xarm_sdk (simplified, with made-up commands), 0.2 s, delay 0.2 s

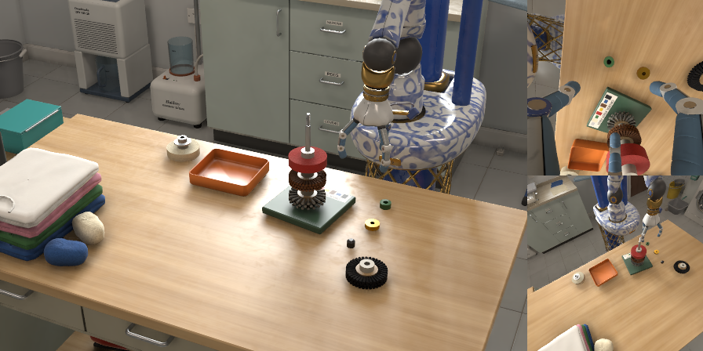R 407 37 152, 6 -2 -100, 98 -21 6, 110, tips 0 -63 147, 54 31 147, -54 32 147. Base. Camera 2023 522 1105, -77 -37 -52, -42 91 -2
arm.set_servo_cartesian([407.0, 36.5, 151.9, 176.3, 0.1, 77.9])
arm.set_gripper_position(659)
arm.move_thumb(0.0, -63.4, 146.7)
arm.move_index(54.4, 31.5, 146.9)
arm.move_middle(-54.5, 31.6, 146.6)
base.move(0.0, 0.0, 0.0)

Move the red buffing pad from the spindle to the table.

arm.set_servo_cartesian([421.9, -37.8, 195.9, 171.2, 0.1, 77.6])
arm.set_gripper_position(692)
arm.move_thumb(0.0, -66.0, 146.7)
arm.move_index(56.7, 32.6, 146.7)
arm.move_middle(-56.5, 32.6, 146.3)
base.move(0.1, 0.0, 0.0)
